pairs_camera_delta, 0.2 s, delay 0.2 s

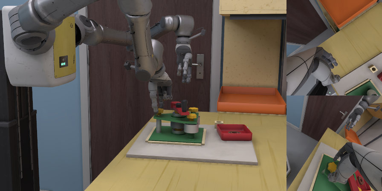R 55 44 1427, 2 98 19, 40 -18 90, 29, tips 13 19 134, 17 82 135, 6 47 79, -11 44 71. L 181 -80 1692, -13 82 -56, -13 -57 -81, 30, tips 15 -27 135, 26 -74 136, 7 -74 135, -11 -43 71. Base. Camera 411, 0 -98 -18

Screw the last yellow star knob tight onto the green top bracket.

R: position x=+1 y=+1 z=-2 rotation rx=+0.1 ry=-53.5 rz=-9.1 thumb thumb_x=+1 thumb_y=+0 thumb_z=+0 index index_x=+0 index_y=+0 index_z=+0 middle middle_x=+0 middle_y=+0 middle_z=+0 ring ring_x=+0 ring_y=+0 ring_z=+0 | L: position x=+0 y=+0 z=+0 thumb thumb_x=+0 thumb_y=+0 thumb_z=+0 index index_x=+0 index_y=+0 index_z=+0 middle middle_x=+0 middle_y=+0 middle_z=+0 ring ring_x=+0 ring_y=-1 ring_z=-1 | base forward=+0 left=+0 turn_left=+0.0
